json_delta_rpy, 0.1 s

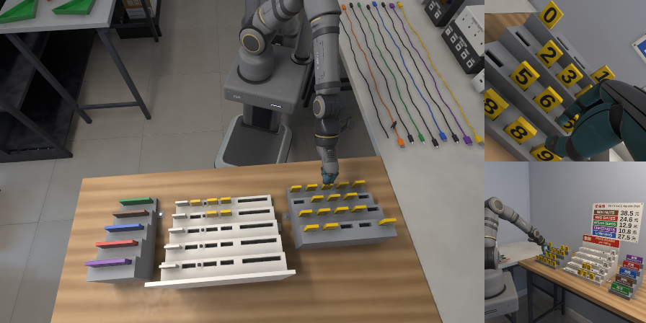R 457 323 918, 10 3 -99, 93 35 10, 9, tips 13 24 104, 13 55 106, 5 36 62. Base. Camera 822 185 1625, -43 -14 -89, -29 96 -1

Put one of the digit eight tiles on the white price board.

{"arm": {"position": {"x": -4.0, "y": 13.8, "z": -7.4}}}
